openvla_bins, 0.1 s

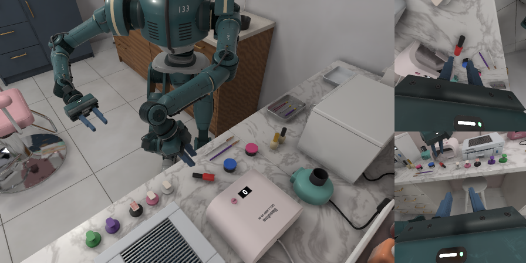R -361 -27 883, 72 66 -19, -64 54 -54, 40. L -18 86 780, 49 65 58, 10 -71 70, 31. Camera 714, -1 -71 -71

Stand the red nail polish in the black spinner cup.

128 128 128 128 128 128 92 127 135 135 128 130 128 73
